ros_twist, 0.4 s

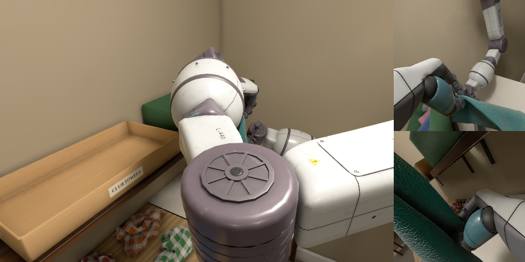R 616 85 978, -47 80 -37, 86 50 0, 13, tips 22 42 152, 30 74 154, 6 77 154. L 577 70 1217, 24 -34 -91, 33 91 -25, 0, tips 23 -49 152, 30 -70 154, 5 -69 153. Base. Camera 200 774 1518, 57 -71 -41, -79 -61 -5

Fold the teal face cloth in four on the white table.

right_twist: {linear: {x: 0.000, y: 0.000, z: 0.000}, angular: {x: 0.00, y: 0.00, z: 0.00}}
right_gripper: {position: 0.012}
right_thumb: {thumb_x: 0.000, thumb_y: 0.015, thumb_z: 0.000}
right_index: {index_x: 0.000, index_y: -0.011, index_z: 0.000}
right_middle: {middle_x: 0.000, middle_y: -0.007, middle_z: 0.000}
left_twist: {linear: {x: 0.000, y: 0.000, z: 0.000}, angular: {x: 0.00, y: 0.00, z: 0.00}}
left_gripper: {position: 0.000}
left_thumb: {thumb_x: 0.000, thumb_y: 0.000, thumb_z: 0.000}
left_index: {index_x: 0.000, index_y: 0.000, index_z: 0.000}
left_middle: {middle_x: 0.000, middle_y: 0.000, middle_z: 0.000}
cmd_vel: {linear: {x: 0.000, y: 0.000}, angular: {z: 0.000}}
